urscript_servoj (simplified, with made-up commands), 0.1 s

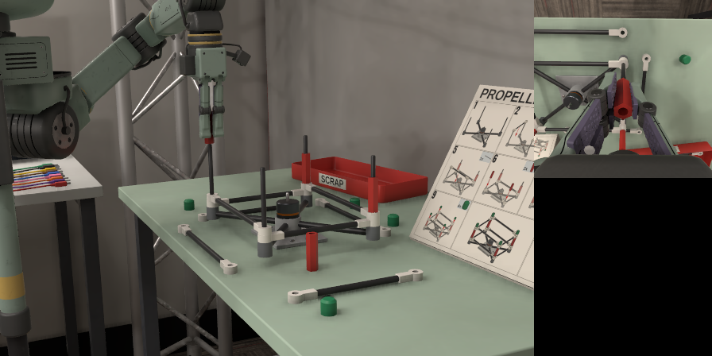R joints -32 113 59 123 -126 -101 92, 478 -202 195, 0 0 -100, 22 98 0, 16. Torso joints 579. Base. Camera -239 -1395 389, 57 80 -21, 81 -58 -3
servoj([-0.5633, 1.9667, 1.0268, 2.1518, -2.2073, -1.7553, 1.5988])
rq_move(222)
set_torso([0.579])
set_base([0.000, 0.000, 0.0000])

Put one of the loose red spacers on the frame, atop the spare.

servoj([-0.5635, 1.9559, 1.0390, 2.1686, -2.1923, -1.7445, 1.5926])
rq_move(255)
